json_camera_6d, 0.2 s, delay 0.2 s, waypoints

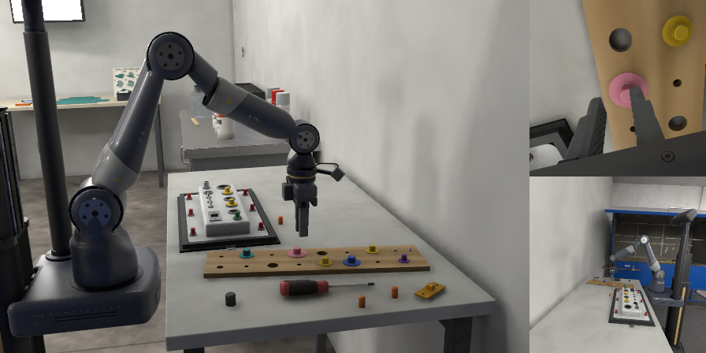R 88 124 1295, 2 96 27, 16 26 -95, 26. Base. Camera 531, -3 -97 -26
{"arm": {"position": [0.088, 0.124, 1.295], "rotation": [0.988, -0.057, 0.147, 0.157, 0.262, -0.952], "gripper": 0.026}, "base": [0.000, 0.000, 0.000]}

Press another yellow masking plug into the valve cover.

{"arm": {"position": [0.118, 0.141, 1.256], "rotation": [0.988, -0.061, 0.141, 0.152, 0.255, -0.955], "gripper": 0.026}, "base": [0.001, 0.001, 0.000]}
